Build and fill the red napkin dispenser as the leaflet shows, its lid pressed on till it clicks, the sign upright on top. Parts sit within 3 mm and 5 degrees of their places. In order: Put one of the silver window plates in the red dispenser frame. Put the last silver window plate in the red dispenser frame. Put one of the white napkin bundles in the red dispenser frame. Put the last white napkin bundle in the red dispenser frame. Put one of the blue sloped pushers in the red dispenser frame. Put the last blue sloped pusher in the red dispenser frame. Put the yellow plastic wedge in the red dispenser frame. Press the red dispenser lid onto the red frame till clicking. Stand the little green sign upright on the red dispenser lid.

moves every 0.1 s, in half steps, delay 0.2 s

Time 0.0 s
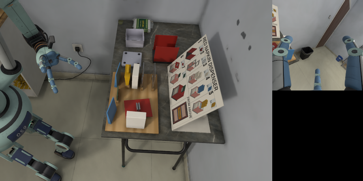C555 R435651372560507420420503440142t500418647i571541647m429541647e395567389

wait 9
Rt500501500i499500500m501500500
Rt500512500i490494500m510494500
hold
Rt500511499i491495499m509495499
Rt500507499i491495499m509495499
Rt500506500i490495500m510495500
Rt500505500i490494500m510494500
Rt500506500i489494500m511494500
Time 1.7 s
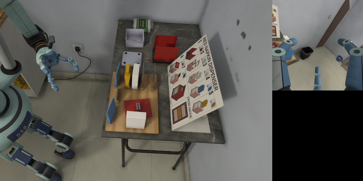C555 R435651372560507420420503440116t500433646i557533646m443533646e395567389

Rt500507500i490494500m510494500
Rt500508500i490494500m510494500
Rt500508500i490494497m510494497
Rt500508500i490494493m510494493
Rt500509500i490494490m510494490
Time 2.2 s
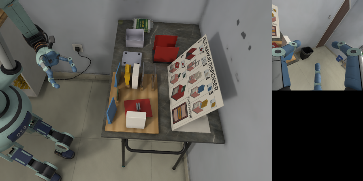C555 R435651372560507420420503440086t500443647i542524647m458524647e395567389

Rt500509500i489494489m511494489
Rt500512494i490494492m510494492
Rt500512490i491494495m509494495
Rt500512487i492495498m508495498
Rt500511491i495497500m505497500
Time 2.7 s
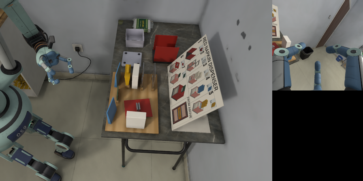C555 R435651372560507420420503440051t500459644i526515633m474515633e395567389

Rt500509495i496498500m504498500
Rt500507498i496498500m504498500
Rt500505500i496498500m504498500
Rt500505500
Rt500507500
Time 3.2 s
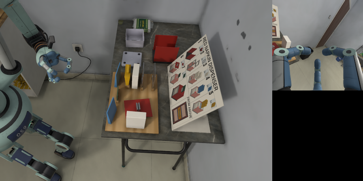C555 R435651372560507420420503440029t500474632i518510633m482510633e395567389

hold
Rt500502500
R504502496500502500500t500501498i495497497m505497497
R511508489504504500500t500500499i498499499m502499499
R525518478508510499500t500503498i495497497m505497497
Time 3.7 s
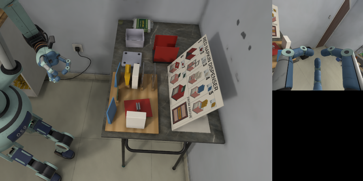C555 R435651372560507420420503441021t500481632i516509633m484509633e396567389

R538528465512518501500t500501501i502501501m498501501
R549538450518526501500
R554548434526538498500
R547550429530546496500t500500501i502501501m498501501
R533546432532550492500
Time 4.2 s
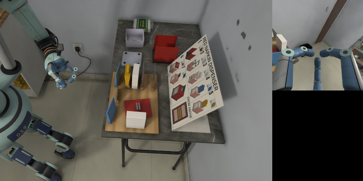C555 R444659362545516412411509456018t500482632i514508632m486508632e405569383

R516538443531550490500
R503530452531550488500
R493524458529550484500
R487522463527552482500
R482518469525552482500
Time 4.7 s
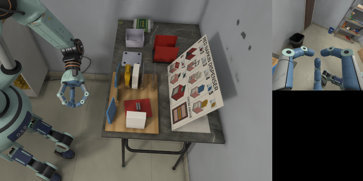C555 R448670346503541409403524507019t500482633i515509632m485509632e412571371

R480516473525552480500
R482514475523552478500
R482512477521552479500
R485510479518554477500
R487508481516554475500
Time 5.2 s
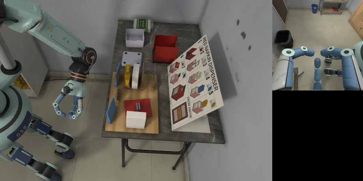C555 R443676339472563427425533557019t500482633i515509632m485509632e411568360

R489508481514554475500
R493508480514554475500
R497506482512552473500
R499504480510552473500
R500504478510554473500
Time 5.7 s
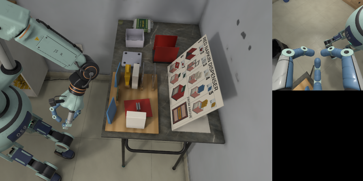C555 R440679334459580457473535590019t500482633i515509632m485509632e406565351

R504504476508554471500
R508502473506552472500
R510502471506552472500
R512500469504554472500
R514500467502554472500
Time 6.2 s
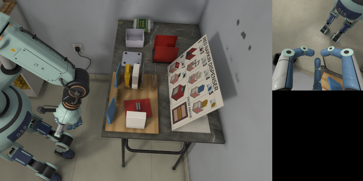C555 R441680328466593483529527592019t500482633i515509632m485509632e399561345

R515498463502554472500
R515496459502552472500
R517496455500552472500
R517494453498552472500
R517492451498554470500
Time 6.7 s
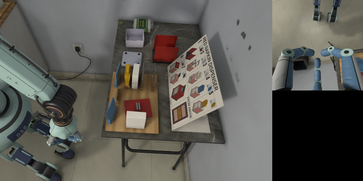C555 R446680318488599498575511565019t500482633i515509632m485509632e392559342

R516490447496554470500
R514490443496554470500
R512488441496552470500
R510486439494552470500
R508484435492552470500
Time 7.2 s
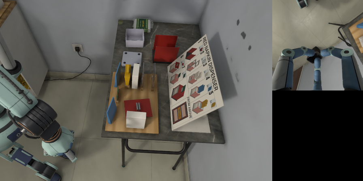C555 R451677303514599495597487519019t500482633i515509632m485509632e387557341

R504484438492548472500
R502486448494540476500
R501488460495532482500
R500492472495522488500
R499496484496512494500
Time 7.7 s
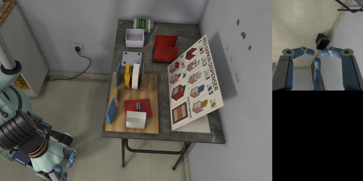C555 R453673287532592480590464478019t500482633i515509632m485509632e384556341

hold
hold
hold
hold
B501502501
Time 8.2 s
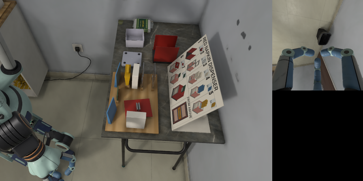C555 R453672284534591475587460471019t500482633i515509632m485509632e384556341

B501505502
B502508503
B503511504
B503514505
B503516505
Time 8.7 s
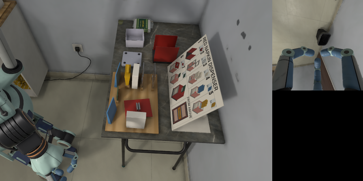C555 R456672287534591475587460472019t500482633i515509632m485509632e386556344

B504519506
B505521508
B506524509
B506526509
B507528510
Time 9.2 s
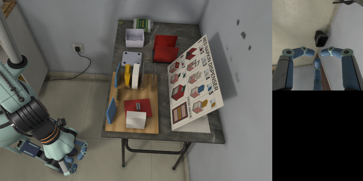C555 R463672299535591476588460474019t500482633i515509632m485509632e392556354

B507529511
B507531511
B507534511
B508535512
B508536513
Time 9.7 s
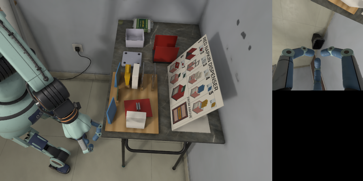C555 R474672317536591478589460478019t500482633i515509632m485509632e401556370

B509537513
B509538514
B509539514
B509539514
B509539514
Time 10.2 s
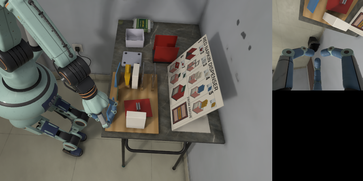C555 R487672341537591480590460483019t500482633i515509632m485509632e411556389

B509539514
B509540514
B509539514
B509539514
B508538513
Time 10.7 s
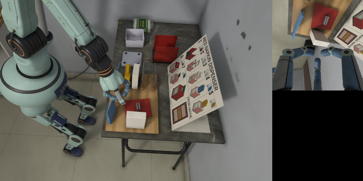C555 R499672366538591482591460488019t500482633i515509632m485509632e420556410

B508537513
B508536513
B508535513
B508533512
B507531511
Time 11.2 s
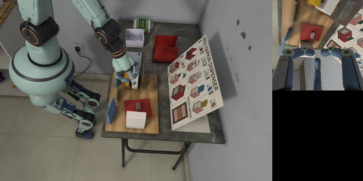C555 R509672390539591483591460492019t500482633i515509632m485509632e428556431

B507530510
B507528510
B506526509
B505523508
B505520508
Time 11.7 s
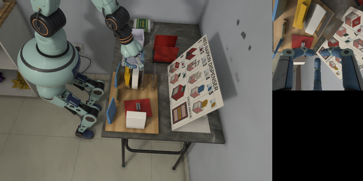C555 R517672410539591485591460496019t500482633i515509632m485509632e434556447

B504519507
B504516506
B503513505
B503511504
B502508502
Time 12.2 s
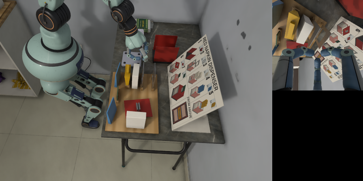C555 R520672422540591486592460498019t500482633i515509632m485509632e437556457

B501505501
hold
hold
hold
hold
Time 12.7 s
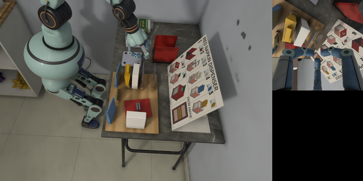C555 R521672425540591486592460498019t500482633i515509632m485509632e438556459

hold
E495500
E477498
E447495
E413492
E384490
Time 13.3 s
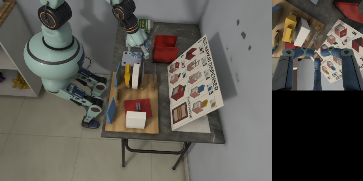C555 R521672425540591486592460498019t500482633i515509632m485509632e438556459

E365488
E357488
E364488
E382490
E411492
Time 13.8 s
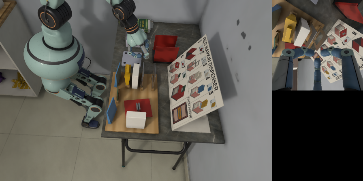C555 R521672425540591486592460498019t500482633i515509632m485509632e438556459

E447495
hold
hold
hold
hold
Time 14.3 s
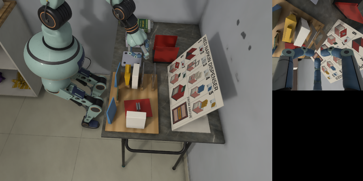C555 R521672425540591486592460498019t500482633i515509632m485509632e438556459

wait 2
R512504495503500508500
R528508489506500518500
R547512482509500529500
R559518477513500537500
R563528475513500540500
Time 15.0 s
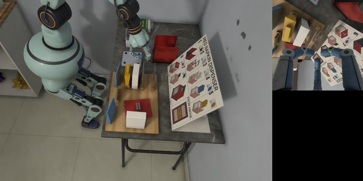C555 R525674423531594489595468497019t500482633i515509632m485509632e446560455

R558538476513500537500
R537544484508500525500
R519546493504500511500
R506536500502500504500
R501526498
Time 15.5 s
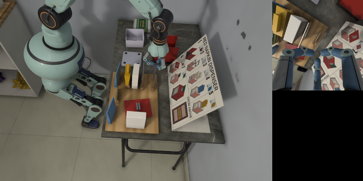C555 R537683418501600499600499496019t500482633i515509632m485509632e469575446

R500514500
hold
hold
hold
hold
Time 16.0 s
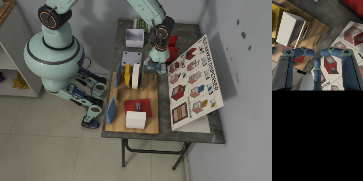C555 R538688418500600500600500496019t500482633i515509632m485509632e471577445

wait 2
R500510506
R501520511
R501526508503500500500
R500526503
R500524500500500500500
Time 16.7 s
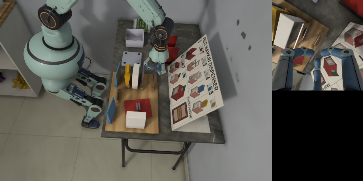C555 R538691420500600501600500496019t500482633i515509632m485509632e472578445

R500520500
R500512500
hold
hold
hold
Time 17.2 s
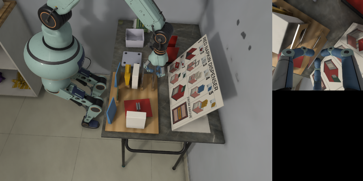C555 R538696420500600501600500496019t500482633i515509632m485509632e474580445

Rt500505500i496498500m504498500
hold
Rt500505500
Rt500505500i496498500m504498500
Rt500504500i496498500m504498500
Rt500504500i496498500m504498500
Rt500499500i500499500m504497500
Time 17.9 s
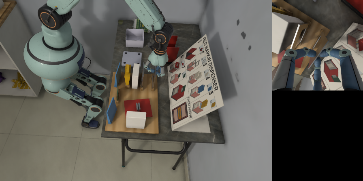C555 R538696420500600501600500496008t500489633i511506632m489506632e474580445

Ri501500500m504497500
Rm504497500
Rt500502499i498499499m502498499
Rt500506497i494496496m505497495
Rt500509495i490494493m508495492
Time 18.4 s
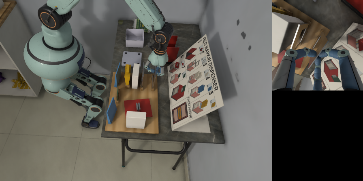C555 R538696420500600501600500496005t500488633i510506633m494504633e474580445

Rt500509494i490494492m509494491
Rm509493492
Ri491494493
Rt500508495
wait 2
R500490500
R500478500
R500464500
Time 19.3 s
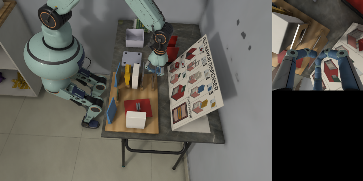C555 R538695420500600501600500496001t500490632i507505631m495505632e474579445

R500454500
R502442501
R502430507
R502422528500500500500
R506414552
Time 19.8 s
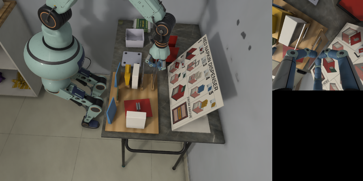C555 R538681420500600501600500496001t500490632i507505631m495505632e468574447

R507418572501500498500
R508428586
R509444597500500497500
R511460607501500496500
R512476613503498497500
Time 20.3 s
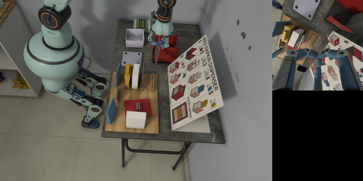C555 R540660441502600500600498496001t500490632i507505631m495505632e459566456

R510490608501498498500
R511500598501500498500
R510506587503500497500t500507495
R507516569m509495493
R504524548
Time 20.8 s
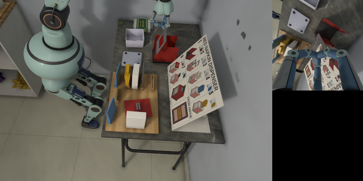C555 R543658469504600501600496497000t500492631i507503631m495503631e458565464

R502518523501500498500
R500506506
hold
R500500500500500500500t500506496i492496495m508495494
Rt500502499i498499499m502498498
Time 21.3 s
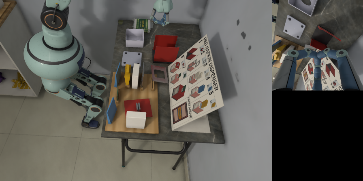C555 R543661475505600501600495497000t500492631i507503631m495503631e459566466

Rt500501500i499500500m501499500
Rt500499501i501501501m499500501
Rt500491506i509505508m491505508
Rt500468516i529517518m468518518
Rt500444517i547527517m450529517
Rt500442509i550529509m446531508
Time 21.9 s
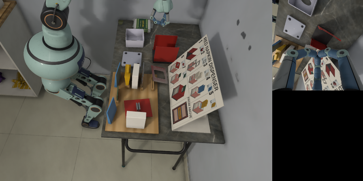C555 R543661475505600501600495497036t500473644i523512645m478512645e460566466

Rt500457499i537522499m464521498
Rt500477496i521513496m479513495
Rt500490497i511507496
Rm495503498
R500500500498498499500t500508500i495497499m506496499
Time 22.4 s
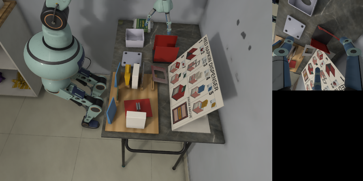C555 R543661475505600501600495497142t500419647i568539648m431540648e460566466

R498504499494490498500t500513500i490494500m510494500
R497508500488482495500t500513500i490494500
R494510500482472493500t500509499i491495499m509495499
R493512502477466491500t500505499i490495499m509495499
R493514502474462491500t500504500i490494500m509495500
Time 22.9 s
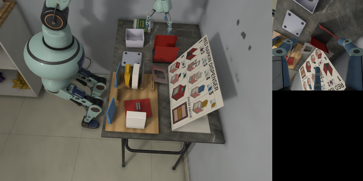C555 R543663475509599494599492510120t500432647i559534647m440534647e458565467

R493514502472462492500t500505500i489494500m510494500
R493516499473462495500t500507500i489493500m511494500
R493516499471462497500t500508500i489494500m510494500
R493516499470462498500t500508500i489494500m510494500
R492516501469462500500t500508500i489494500m510494500
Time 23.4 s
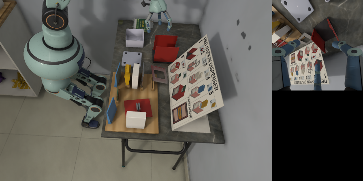C555 R541667474521594474588493547090t500441647i543525646m456526647e455564470

R493518499469464500500t500509500i490494500m510494500
R491518498467466501500t500509500i490494500m511494500
R491518498468466504500t500511500i490494500m511494500
R491518498469466505500t500512500i490494500m511494500
R491520495469466505500t500512500i490494500m511494500
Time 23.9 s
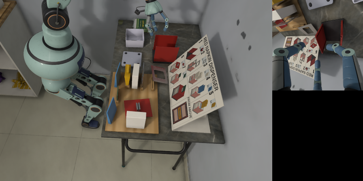C555 R539671473532584456567513573059t500455647i528516647m470517647e456565474

R491522495466466506500t500513500i491495500m510494500
R491522495467468508500t500513500i496497500m505497500
R490522494465470510500t500513500i497498500m504497500
R491522492465470510500t500502499i497498499m504498499
R489524491467470511500t500504498i491495497m509495497
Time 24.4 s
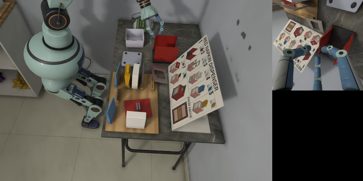C555 R537676471543571444540541582029t500474647i518510647m482511647e459567478

R488524490468470512500t500503500i499500500m501499500
R489526488468470512500t500507499i495498498m505497498
R488528487468472512500t500510497i492496495m509495495
R486530483471472512500t500502500i503502501m497502501
R486532480474470515500
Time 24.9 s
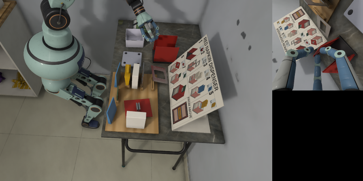C555 R535683468552558437511569572013t500482645i511507644m489506644e465572483

R484532476477470515500
R481534473480470514500
R482538472481468513500
R483542470481468513500
R486544470482472511500
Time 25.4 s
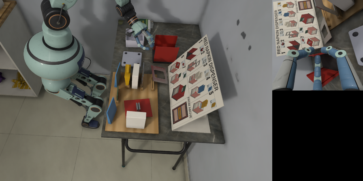C555 R531692461563552442482582554021t500481646i516510646m484509647e471576482

R492548472484476507500
R498550475486480507500
R505546478490488505500
R509540484496494502500
R512536489497496500500
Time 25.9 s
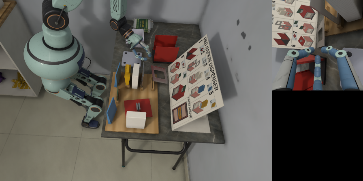C555 R530705454570549449466587537022t500481646i516510646m484509647e482587480

R511532491
R509526492
R508520497
hold
R501502498
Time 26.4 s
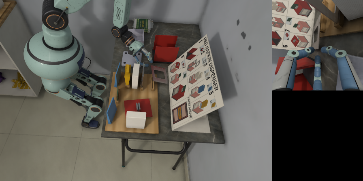C555 R532713452571549449465587535022t500481646i516510646m484509647e488596479

hold
hold
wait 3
R505502497499496507500
R511506493497494516500
R515508492496490520500
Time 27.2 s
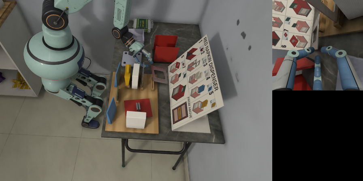C555 R533714452571549450464587535022t500481646i516510646m484510647e488595478

R515508492495488522500
R515508489495490522500
R516508490497492519500
R516506490498494512500
R515506492
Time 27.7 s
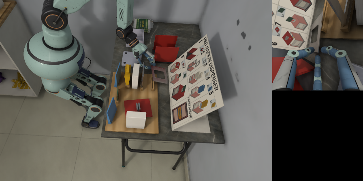C555 R537716449565560453446580527022t500481646i516510646m484510647e486592473

R514506493500498503500
R514504493
hold
R501502498
hold
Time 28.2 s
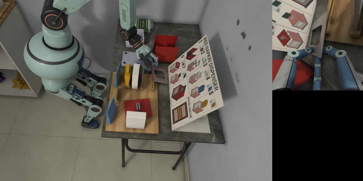C555 R541717447563562454442577525022t500481646i516510646m484510647e487592471

R500500500
Rt500504500i496498500m504497500
hold
Ri496497500m505497500
Rt500504501i496497500m505497500
